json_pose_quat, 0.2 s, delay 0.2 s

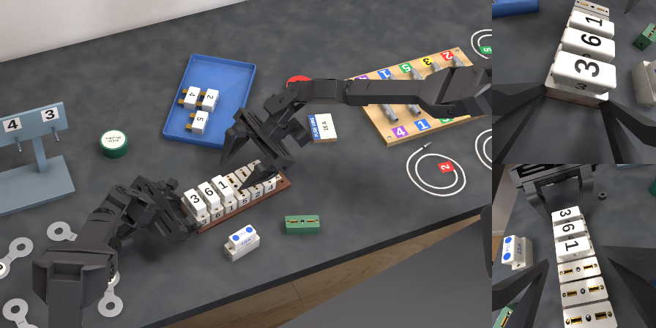R 478 -50 75, -1 66 -75, 100 5 3, 66. L 473 57 19, 4 -69 -72, -100 -5 0, 65. Camera -353 466 1309, 53 -34 -78, -51 -86 3
{"right": {"position": [0.478, -0.050, 0.075], "rotation": [0.247, -0.640, -0.681, -0.254], "gripper": 0.066}, "left": {"position": [0.473, 0.057, 0.019], "rotation": [0.257, 0.672, -0.638, 0.273], "gripper": 0.065}}

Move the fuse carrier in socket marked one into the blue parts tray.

{"right": {"position": [0.479, -0.047, 0.069], "rotation": [0.251, -0.645, -0.676, -0.253]}, "left": {"gripper": 0.059}}
